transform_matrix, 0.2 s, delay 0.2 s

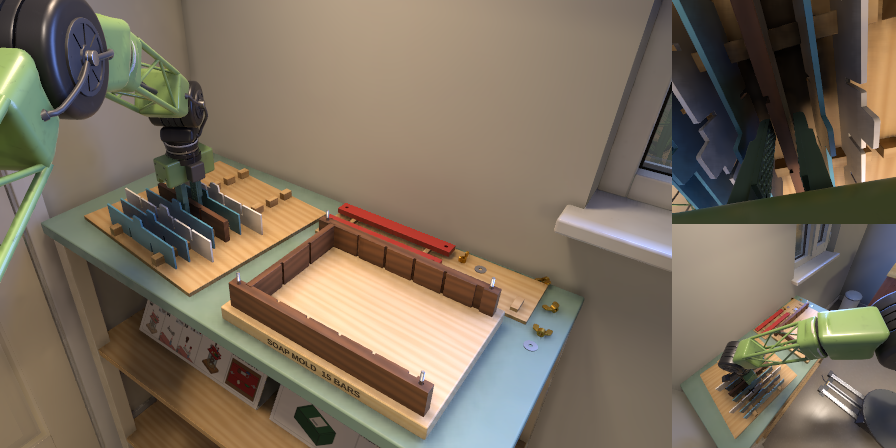R 1068 290 33, 0 0 -100, 92 -39 0, 21. Base. Camera 256 -281 632, 80 24 -55, 31 -95 3
matrix: 0.388 0.922 0.001 1.068 0.922 -0.388 -0.002 0.290 -0.002 0.001 -1.000 0.033; gripper: 0.021
base: 0.000 0.000 0.000

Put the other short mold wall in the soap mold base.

matrix: 0.388 0.922 0.001 1.068 0.922 -0.388 -0.002 0.290 -0.001 0.002 -1.000 0.033; gripper: 0.000
